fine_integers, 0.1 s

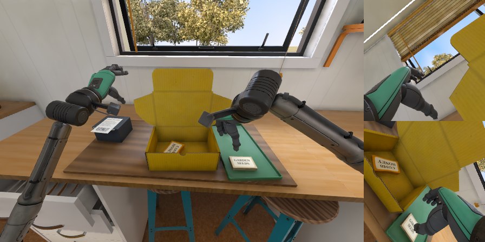R 499 -152 128, 6 -27 -96, 97 25 -1, 64, tips 15 7 125, 21 86 126, 4 87 126, -13 87 121, -28 89 109. L 662 222 250, 87 -15 -47, -46 7 -88, 96, tips 15 8 124, 21 -102 125, 4 -103 125, -13 -103 122, -27 -99 105. Base. Head 0 22. Camera 159 0 399, 86 0 -51, 0 -100 0
49928,-15172,12828,17834,23020,-2577,6429,1520,710,12468,2101,8601,12585,412,8678,12568,-1278,8726,12140,-2778,8855,10879,66189,22191,24982,-14490,17097,-10313,9570,1506,836,12418,2114,-10215,12543,402,-10254,12532,-1251,-10288,12157,-2734,-9927,10496,0,0,0,-14,3922

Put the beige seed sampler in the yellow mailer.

49342,-18022,11767,19370,21288,-2996,6469,1542,736,12468,2095,8621,12601,415,8695,12570,-1275,8744,12141,-2774,8872,10875,66196,22180,24986,-14493,17095,-10306,9600,1516,877,12440,2108,-10239,12554,399,-10258,12527,-1257,-10292,12154,-2810,-10238,10322,7,15,0,-30,3932
